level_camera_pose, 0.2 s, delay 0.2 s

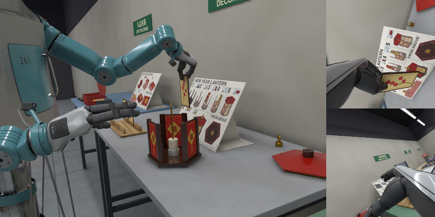R -105 120 546, 76 13 64, 62 -43 -66, 96, tips 15 -12 123, 21 106 124, 4 106 125. L 84 88 1114, -17 79 59, -93 7 -36, 1, tips 16 -38 124, 21 -54 125, 5 -54 126. Base. Camera 385, -1 19 98, 100 7 0
R474530386576513564562457434096t500500500i500500500m500500500 L521522528483579559407507464001t500500500i500500500m500500500 B500500500

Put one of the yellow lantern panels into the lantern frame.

L524519503481579558408506462000t500496499i500502499m500501499
